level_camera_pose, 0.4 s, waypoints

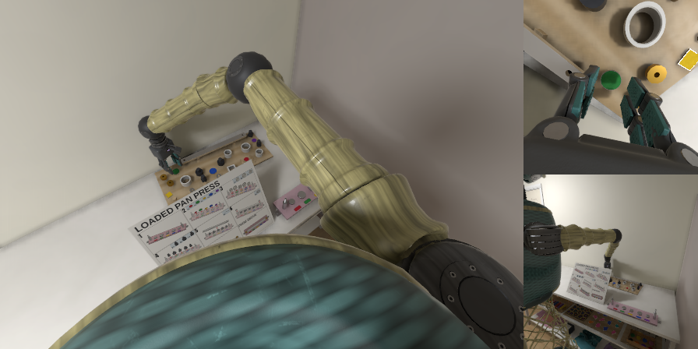R -409 784 614, 1 100 1, -54 1 -84, 44. Base. Head -20 54. Camera 844, 0 81 58, 100 0 0
R398696404501600501446501416044 B500500500 E500500

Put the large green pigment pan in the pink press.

R398704404500600500447500415044
